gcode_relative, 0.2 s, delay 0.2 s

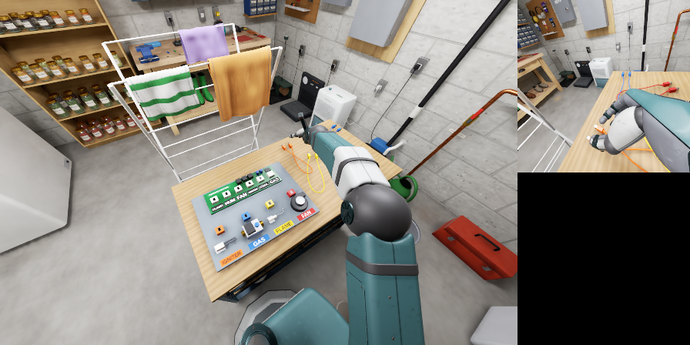R 468 696 144, -21 74 -64, 97 8 -23, 14, tips 15 26 124, 15 67 125, 6 44 75. Base. Head 58 52. Camera -20 237 684, 33 52 -79, 85 -53 0

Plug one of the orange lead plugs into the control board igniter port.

G91 G1 X11.9 Y13.4 Z-33.9 A0.0 B0.0 C0.0 S14.1
